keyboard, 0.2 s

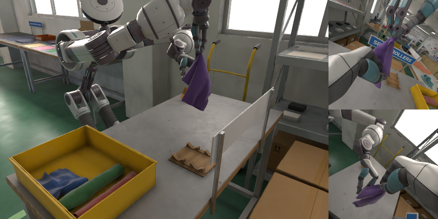R 160 211 1138, 0 100 0, 40 0 92, 0, tips 18 49 153, 26 62 154, 5 62 154. L 111 353 1142, -28 50 -82, -95 -1 32, 0, tips 20 -49 154, 29 -64 155, 6 -57 152. Base. Camera 1465, 0 42 91, 100 -1 0

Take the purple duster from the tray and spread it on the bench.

L> d1 r5 w8 i1 e1
